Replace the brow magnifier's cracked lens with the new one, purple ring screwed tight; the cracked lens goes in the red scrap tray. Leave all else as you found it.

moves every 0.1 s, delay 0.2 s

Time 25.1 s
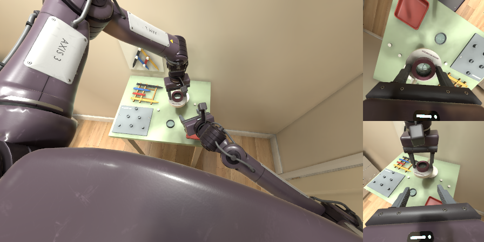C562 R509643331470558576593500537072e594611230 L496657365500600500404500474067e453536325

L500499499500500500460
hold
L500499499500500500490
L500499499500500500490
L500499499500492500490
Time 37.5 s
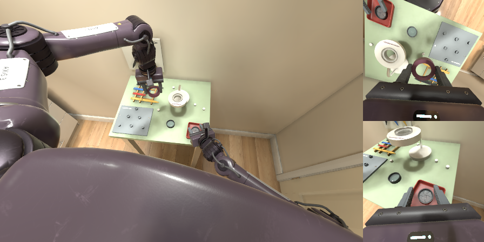C562 R515677333474558577595500532052e587615229 L467646364500600500401500488059e414556318

R453503509497492499500
R457503508497491498500
R467502505497493499500
R478501502498495500500
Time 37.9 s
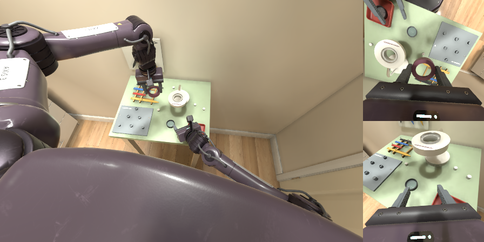C562 R496677337466562571590500543071e576617239 L467646364500600500401500488059e414556317

R490500500
hold
R500499499500500500500
hold
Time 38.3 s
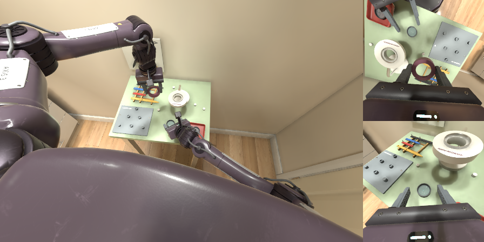C562 R488677339463564567588500548071e572617242 L467646363500600500401500488059e415556317

R500501500500500500490
R497507504
R494513509e483501508
R494514509e482500507
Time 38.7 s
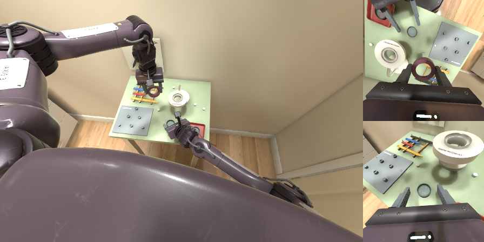C562 R487678339463564567588500548071e570617243 L467646364500600500401500488059e414556317

R497512505
R499510502
R500509500
R501505499
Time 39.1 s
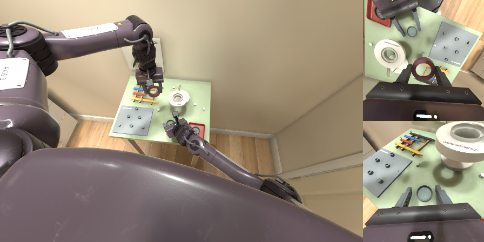C562 R485684343463564567587500548061e565617245 L467646364500600500401500488059e415556317

hold
hold
R501499499500500500477
hold
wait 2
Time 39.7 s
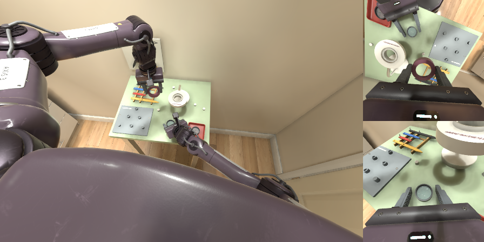C562 R485687343463564567587500548061e564617246 L467646363500600500401500488059e414556317

hold
hold
hold
hold
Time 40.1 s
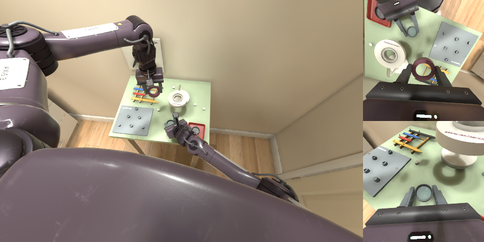C562 R485687343463564567587500548046e564617246 L467646363500600500401500488059e414556317

R501487498500500500490
R502474497
R507464493500501500500
R512460489500502500500
R515457486501503500500e522500487
